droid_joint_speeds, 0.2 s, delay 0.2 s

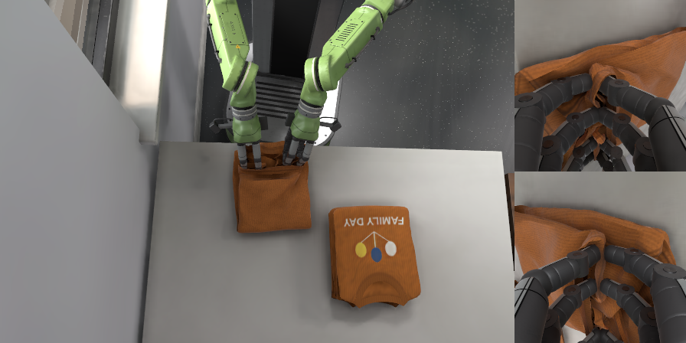R joints -24 -24 18 101 157 68 -8, 463 -47 27, 59 19 -79, -77 -18 -62, 0, tips 19 -5 147, 18 10 146, -18 6 147, -18 -10 148. L joints -29 -26 11 110 147 67 22, 439 60 31, 64 -12 -76, 77 18 62, 0, tips 19 2 146, 18 -14 146, -18 -6 148, -18 4 148. Torso joints 749. Base. Camera 779 22 1203, -24 -4 -97, -17 99 0

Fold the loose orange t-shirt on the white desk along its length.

[0.00, -0.01, 0.00, 0.01, 0.00, 0.00, 0.00, 1.00, 0.000, 0.000, 0.000, 0.000, 0.000, 0.000, 0.000, 0.000, 0.000, 0.000, 0.000, 0.000, -0.01, -0.01, 0.00, 0.01, -0.01, 0.01, 0.01, 1.00, 0.000, 0.000, 0.000, 0.000, 0.000, 0.000, 0.000, 0.000, 0.000, 0.000, 0.000, 0.000, 0.000, 0.000, 0.000, 0.00]
